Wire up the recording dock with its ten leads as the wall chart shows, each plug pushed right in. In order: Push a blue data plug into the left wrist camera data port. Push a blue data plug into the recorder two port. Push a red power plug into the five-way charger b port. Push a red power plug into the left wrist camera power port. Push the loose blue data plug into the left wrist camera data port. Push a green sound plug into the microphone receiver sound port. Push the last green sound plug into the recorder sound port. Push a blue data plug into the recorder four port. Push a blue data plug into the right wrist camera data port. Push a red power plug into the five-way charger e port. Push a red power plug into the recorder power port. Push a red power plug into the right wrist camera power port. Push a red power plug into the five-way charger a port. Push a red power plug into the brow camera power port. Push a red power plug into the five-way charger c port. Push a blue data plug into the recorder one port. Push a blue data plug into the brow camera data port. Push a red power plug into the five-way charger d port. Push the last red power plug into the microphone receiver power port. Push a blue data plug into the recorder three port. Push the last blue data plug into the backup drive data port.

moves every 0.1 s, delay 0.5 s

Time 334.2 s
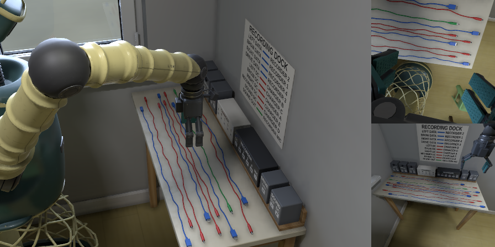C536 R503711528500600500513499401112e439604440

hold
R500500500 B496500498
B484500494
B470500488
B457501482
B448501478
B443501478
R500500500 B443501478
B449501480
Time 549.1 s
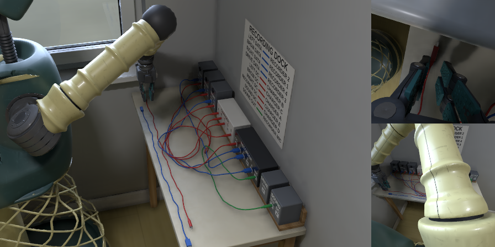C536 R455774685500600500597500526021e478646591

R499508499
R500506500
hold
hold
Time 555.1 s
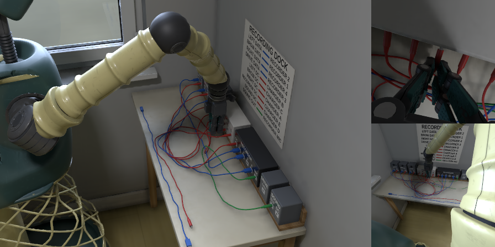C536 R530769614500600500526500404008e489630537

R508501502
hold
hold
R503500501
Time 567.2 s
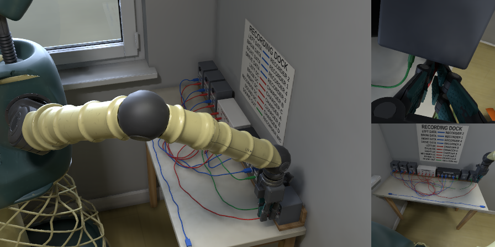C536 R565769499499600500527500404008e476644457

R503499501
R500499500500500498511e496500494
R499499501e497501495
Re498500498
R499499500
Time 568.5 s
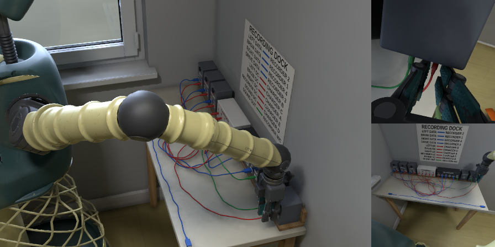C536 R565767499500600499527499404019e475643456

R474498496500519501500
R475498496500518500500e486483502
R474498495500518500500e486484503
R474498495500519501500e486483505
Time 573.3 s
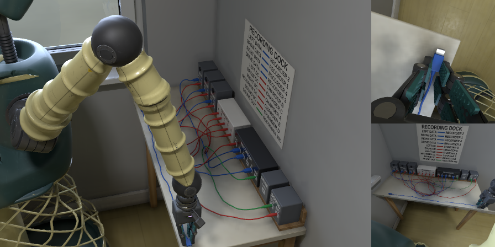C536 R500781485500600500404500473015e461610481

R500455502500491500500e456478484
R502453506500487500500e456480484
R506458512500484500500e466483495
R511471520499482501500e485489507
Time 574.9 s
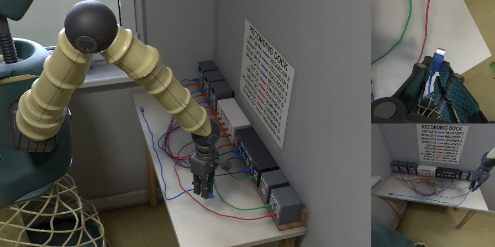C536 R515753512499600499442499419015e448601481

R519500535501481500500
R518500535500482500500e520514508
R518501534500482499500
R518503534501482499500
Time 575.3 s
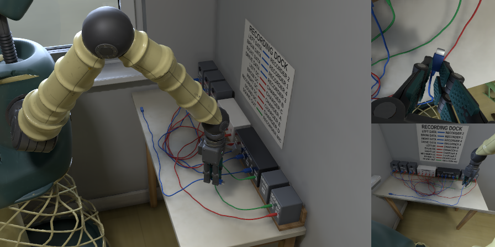C536 R523753527500600499466499406015e457606483

R518506533501483500500
R514515527500486500500
R511523522501490500500
R507528515501493499500e520519511
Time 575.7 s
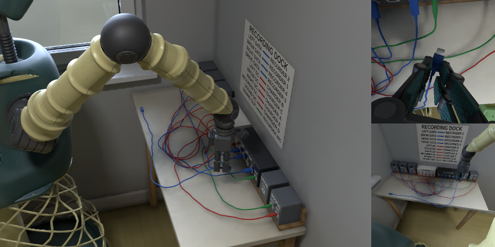C536 R531753542499600499494499400015e466612487

R505528510500496499500
R506521507500498499500
R508512505501499500500
R506504503501499500500
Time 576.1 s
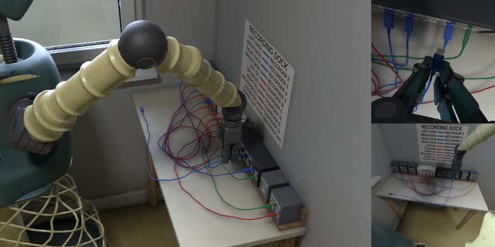C536 R538757555499600499519499402015e475618494

R504501501
R502500501
hold
hold
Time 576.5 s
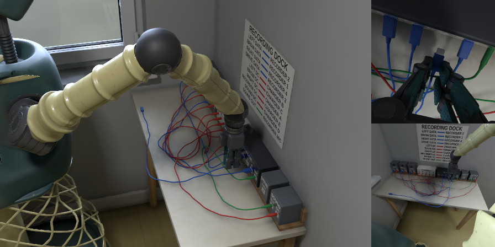C536 R541768560500600499526499403015e483625500

hold
hold
hold
R502499501
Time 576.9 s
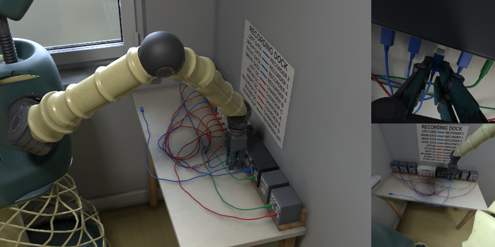C536 R544769561500600500527500404015e485627500

R505499501
R506500501
R505500501
R504500502
R505499502
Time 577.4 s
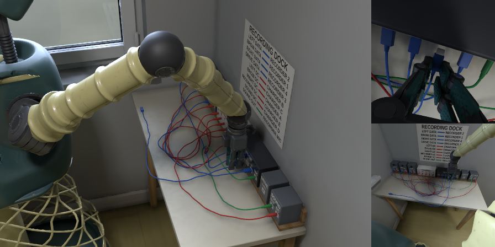C536 R544769561500600500527500404015e485627500

R506500502
R507500502
R508500502
R509500503
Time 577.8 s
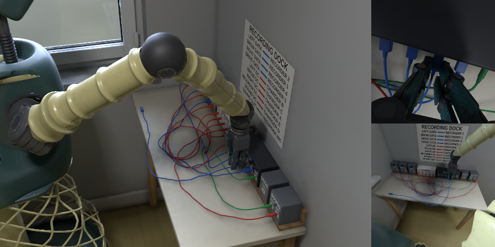C536 R546769562500600500527500404015e486628500

R510501503
R508500502
R508501502500500498500
hold
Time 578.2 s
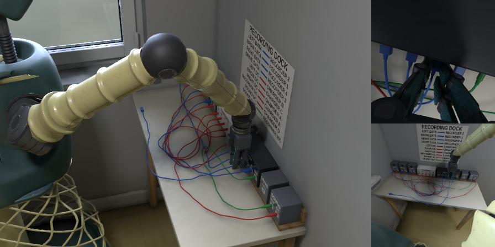C536 R547769562499600500527500404015e486629501

hold
R504500501e500500498
R501500500500500498510
R500499500
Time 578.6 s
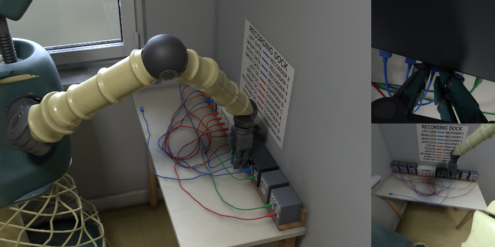C536 R548769563498600499527500404015e487630501

hold
hold
R499498500
R497489500
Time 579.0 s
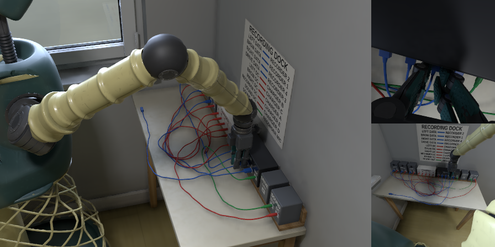C536 R548769563499600499527500404015e487630501

R494477500
R491467500
R487465504500498500500e483483488
R479475517500492501500
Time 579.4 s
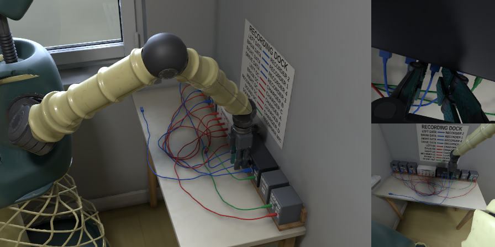C536 R548769563500600499527499404025e487629501

R471487530500487501500
R467495539500484500500
R466497542500483500500e499494519
R464499542500482501500e501497519
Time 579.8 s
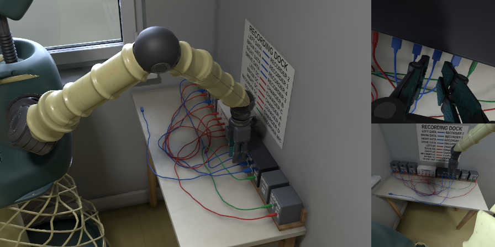C536 R546758562501600500527499404025e482624499

R465500540500483501500e501498521
R465500541500483500500e501497522
R464499542500483500500
R465499541501483501500
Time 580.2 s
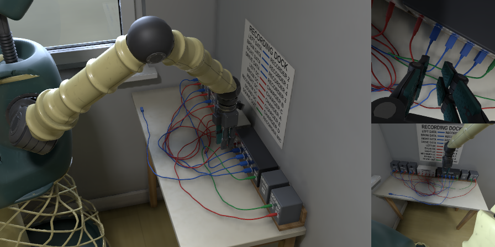C536 R533753576501600500546499411025e478618502

R465500541501482501500
R466500540501483501500e501501525
R465499540500483500500e502502525
R464499540500483500500
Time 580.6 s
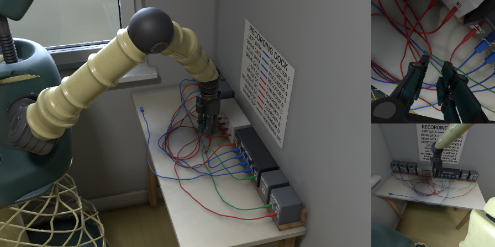C536 R518753593501600499567499426025e478617511

R464500540501483501500
R464501540501483501500
R464501539501483500500e500504530
R463501540501483500500e500506531
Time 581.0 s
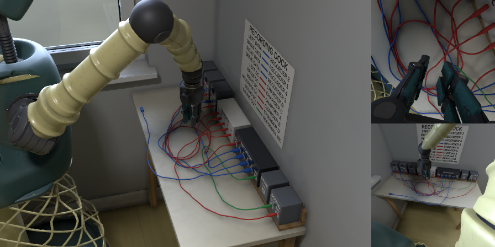C536 R503753611500600499584499445025e478616524

R463501540500483501500e499507532
R464500539500483501500e498507533
R464500539501483500500e497507533
R463501539501483500500e496508534
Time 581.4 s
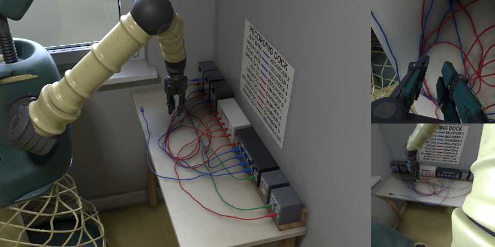C536 R487753628501600499595499469025e477616537

R464502538501484501500e496510534
R466506536500485501500e496512534
R470512532500486500500e497514534
R479521522501490500500
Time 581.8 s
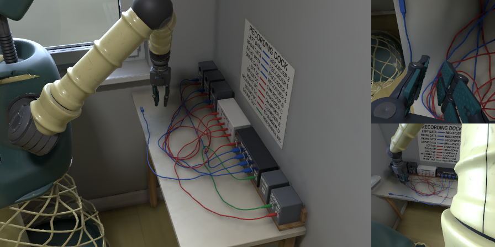C536 R471753645500600499600500494025e476618552

R488529512501495500500
R496533504
R499532501
R500524500e504513510
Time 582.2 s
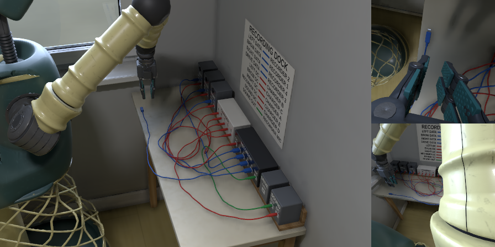C536 R456755661500600499598500518025e474622567

R500516499e505510505
R500509499e502505503
R500506500e500502503
Re500501502
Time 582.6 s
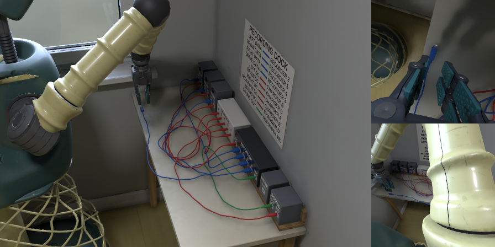C536 R452768666500600499597500525025e473629579

R500501500
hold
hold
hold
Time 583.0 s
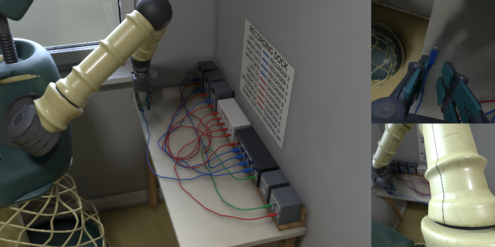C536 R452774666500600499597500525025e474633583

hold
hold
R500500499
hold
hold
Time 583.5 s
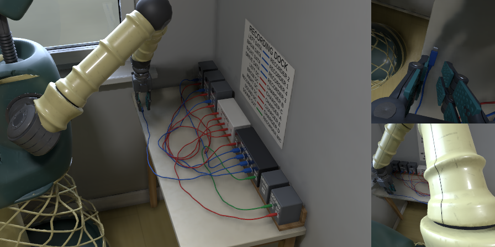C536 R452775666500600499597500525025e474633583

hold
R497506499500499501494
R494512499500498501500
R495514499
R498511500
R499508500
R500505500
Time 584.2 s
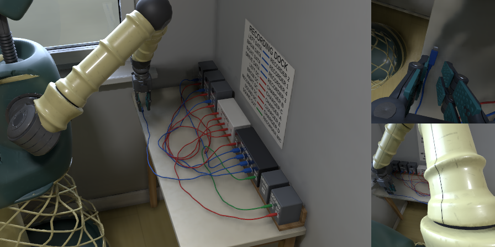C536 R452775665500600499597500525025e474633583

R500503500
hold
R500503499500500500481
hold
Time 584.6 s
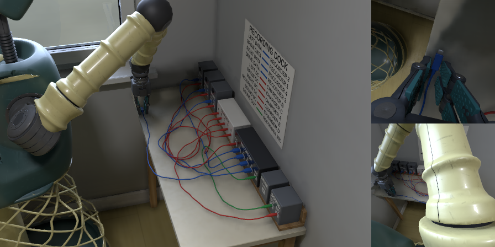C536 R450780665500600499596501527019e475636586

hold
hold
hold
hold
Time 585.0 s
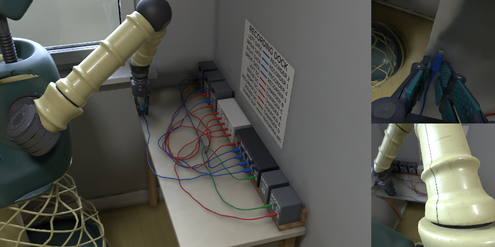C536 R450781665500600499596500527019e474636587

R500492500
R500480500500502501500
R500464500500506500500
R501455499500509500500e494475476
R505452493500512500500e495474470
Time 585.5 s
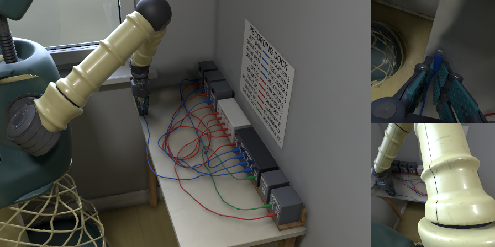C536 R450781665500600499596500527011e474636587

R511455485500515501500e496474465
R520469472500515501500e500478462
R527485462499514500500e504485461
R531496457499513500500
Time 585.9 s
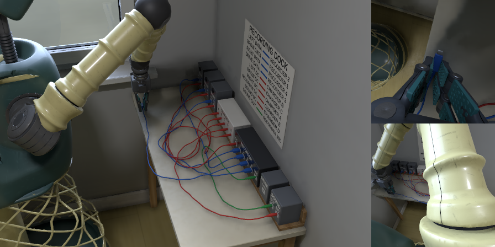C536 R450773665500600500597500523011e473631583

R531499457499512500500
R530500456499512500500e506492463
R531500456499512500500e505494462
R532500456500512500500e504495462
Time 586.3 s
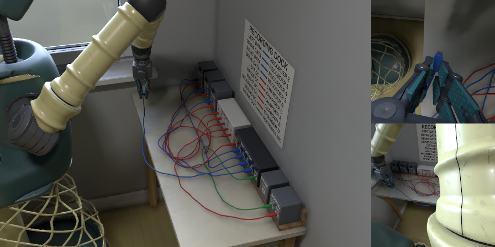C536 R455755658500600501600500503011e471619568

R531500456499512500500e502495463
R531500457499512499500e501496464
R531500457499512499500e501497463
R531500456499512500500e500498463
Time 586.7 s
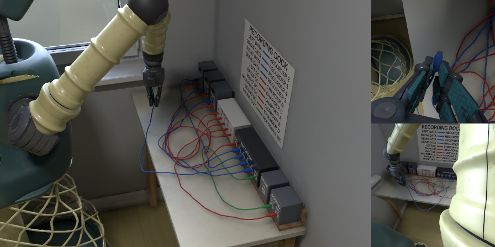C536 R468753640500600500599500484011e473615551

R531500456499512500500e499498464
R530500457499512499500e498500465
R531500457499512499500
R531500456499512500500
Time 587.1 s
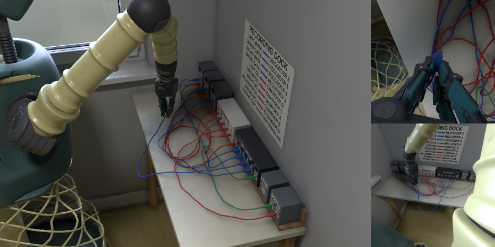C536 R482754621499600500594501466011e475614534

R531499456500512500500
R531499457500512499500e497503467
R532499456499512499500e497505468
R531501456499512500500e496505471
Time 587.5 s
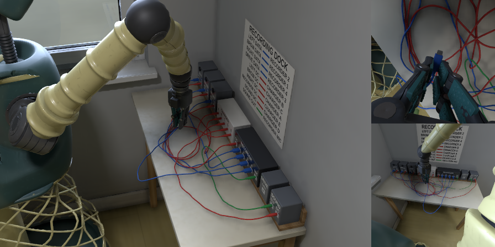C536 R495754602499600500586501450011e475614517

R531500456499512500500e496506472
R532499456499512499500e496506473
R531500456499512499500e496507475
R531500456499512499500e496507477
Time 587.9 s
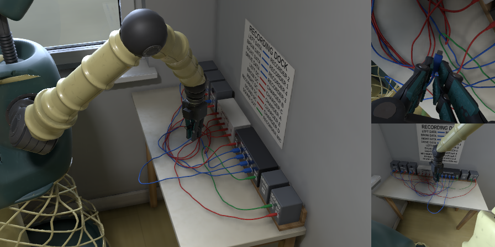C536 R508753583499600501576501435011e474615501

R531499457499512500500e496507478
R531499457499512500500e497508479
R531500456499512499500e498509481
R531502458499511499500e499509483
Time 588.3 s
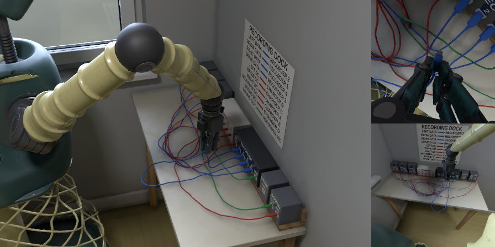C536 R522754564499600501563501422011e473618487

R529506461499511499500e502511487
R523514470499509500500
R517523480499507500500
R513529489499505499500
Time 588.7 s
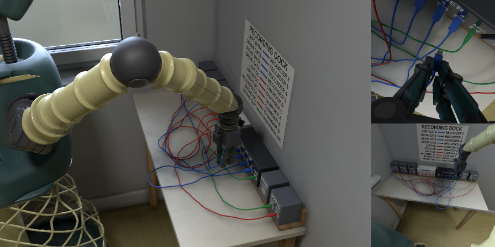C536 R535754545499600501548501412011e471622476

R510528494499504499500
R509520498
R509511501500501499500e509510502
R507505502e505508499
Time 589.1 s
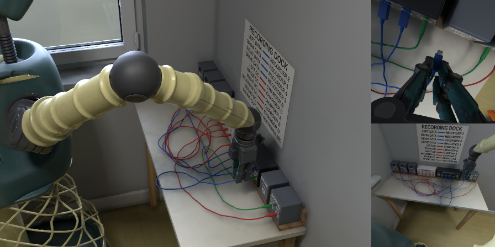C536 R547757528499600501533501406011e472627470

R505501501e503504500
R503499501e501501501
Re501500501
R499500501
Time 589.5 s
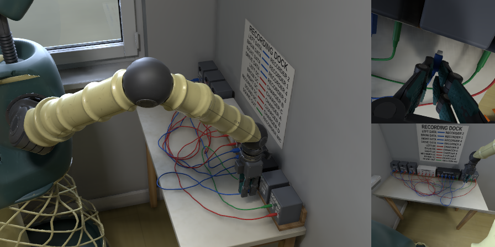C536 R552768525499600499528500404011e478632473

hold
hold
hold
hold
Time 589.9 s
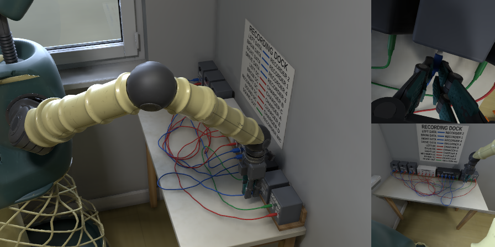C536 R555769525500600500527500404011e480634473

R499499501
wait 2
R500499500
hold
R501499501
R503499501
R505499501500501500500
R505499501
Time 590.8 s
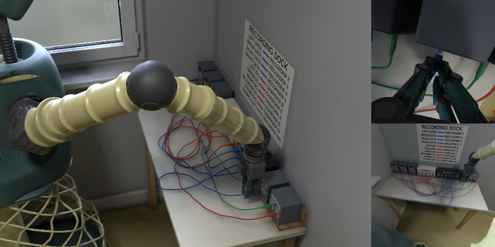C536 R555769525500600500527500404011e480634473

R505499502
R506499502
R507499502
R508500502
R509500502
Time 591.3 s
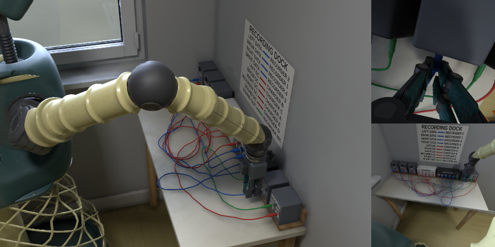C536 R556769525500600500527500404011e480635474

R509500502
R508500502
R508500502501500498500
hold
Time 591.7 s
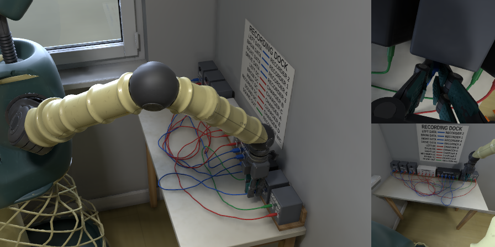C536 R557769526499600500527500404011e481636475

hold
R504500501
R501499500500500498510
R500499500
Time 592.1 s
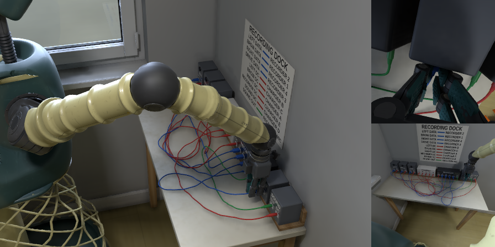C536 R558769526498600499526500404011e482636475

hold
hold
R499498500
R497490499
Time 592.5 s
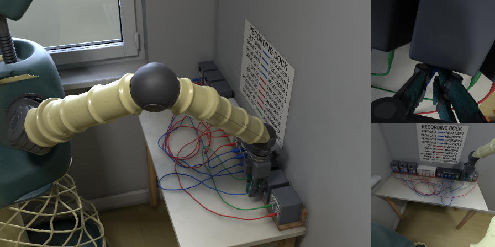C536 R558769526499600500526500404011e482636475

R493479499
R488470498e482486488
R484467497
R477466494
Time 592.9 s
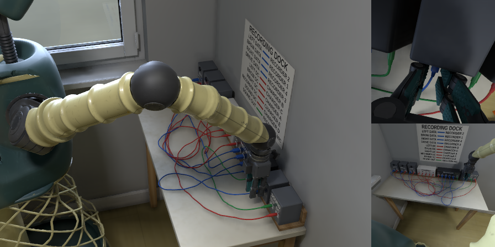C536 R559769526500600500527500404021e482635475

R471464492500500501529
R467464492e465478479
R466466491e465481480
R471472492e469484484
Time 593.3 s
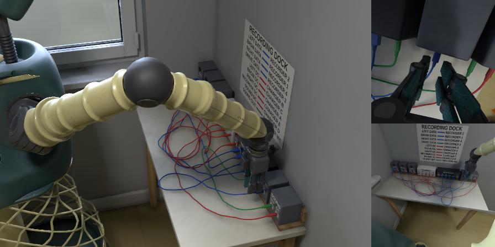C536 R556761525500600500527500404021e477631472

R477478494e475488488
R484484497e483492492
R490490498
R494494499
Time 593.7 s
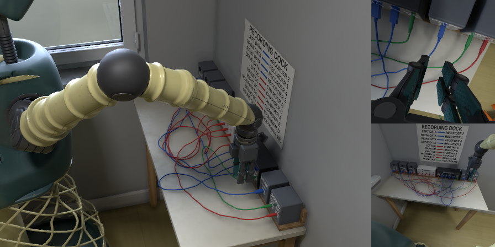C536 R544746522500600500527500404035e463622464

R496496499
R498498500500500500500
hold
hold
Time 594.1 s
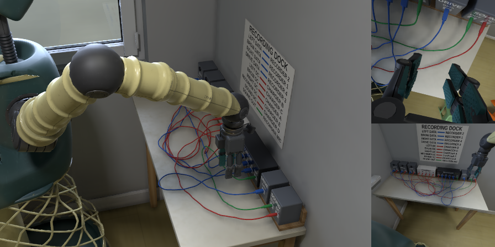C536 R534736519500600500527500404050e452616459

hold
hold
hold
hold
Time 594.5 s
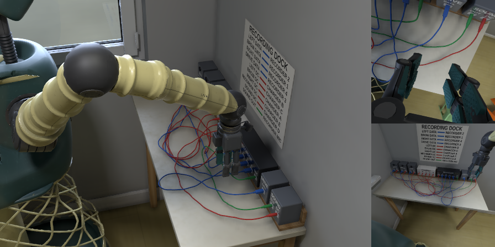C536 R532735519500600500527500404050e450615458

hold
hold
hold
hold
